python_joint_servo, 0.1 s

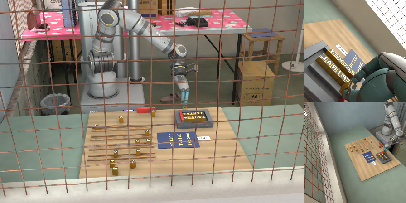R joints -18 22 54 116 -78 62 116, 342 339 73, 18 0 -98, 98 0 18, 3, tips 13 29 104, 13 52 105, 6 38 53. Torso joints 484. Base. Camera 1624 114 743, -89 7 -45, 8 100 -1
arm.servo_j([-0.316, 0.377, 0.936, 2.024, -1.361, 1.074, 2.022])
arm.gripper.move(0.003)
arm.move_thumb(0.013, 0.029, 0.104)
arm.move_index(0.013, 0.052, 0.105)
arm.move_middle(0.006, 0.038, 0.053)
torso.move(0.484)
base.move(0.000, 0.000, 0.000)

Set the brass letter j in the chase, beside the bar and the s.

arm.servo_j([-0.332, 0.391, 0.924, 2.035, -1.385, 1.081, 2.050])
arm.gripper.move(0.000)
arm.move_thumb(0.014, 0.041, 0.100)
arm.move_index(0.015, 0.040, 0.101)
arm.move_middle(0.006, 0.038, 0.052)
